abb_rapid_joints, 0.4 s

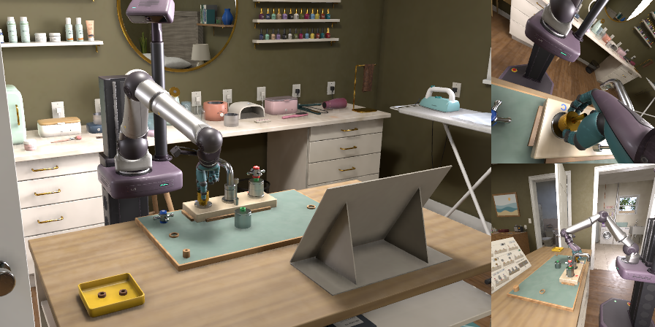R joints 8 43 28 73 3 98 -143, 490 108 90, 0 0 -100, -94 33 0, 31, tips 15 23 124, 24 69 125, 7 69 125, -10 41 63, -21 39 57. Torso joints 574. Base. Camera 2002 -533 674, -85 45 -28, 47 89 1
MoveAbsJ [7.7,42.7,27.5,73.4,3.4,97.6,-142.8], vmax, fine, tool0;
g_MoveTo 30.7;
Set_thumb [15.4,23.5,124.3];
Set_index [23.7,69.1,125.1];
Set_middle [6.6,69.2,125.0];
Set_ring [-9.8,40.6,63.0];
Set_little [-21.0,39.0,56.8];
Set_torso [574.4];
Set_base [0.0,0.0,0.0];

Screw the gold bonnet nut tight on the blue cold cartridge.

MoveAbsJ [14.8,31.1,21.1,90.3,26.4,71.6,-114.2], vmax, fine, tool0;
g_MoveTo 16.0;
Set_thumb [16.5,39.5,120.3];
Set_index [22.5,62.3,124.1];
Set_middle [5.6,60.4,122.2];
Set_ring [-9.7,40.6,58.3];
Set_little [-20.9,39.8,53.1];
Set_torso [573.6];
